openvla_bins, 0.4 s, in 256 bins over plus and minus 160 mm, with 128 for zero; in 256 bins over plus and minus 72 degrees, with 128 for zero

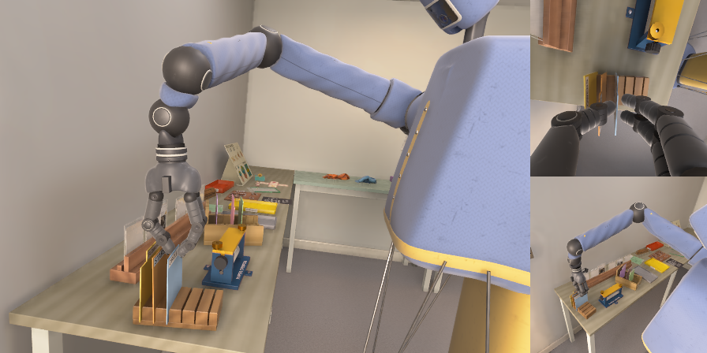R -186 143 639, 0 99 17, 100 0 -1, 8, tips 0 -16 177, 15 14 178, -15 14 178. Camera 428, 9 -98 -17

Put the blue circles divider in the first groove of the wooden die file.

128 129 128 128 128 128 13 128 128 128 128 128 128 128 128 128
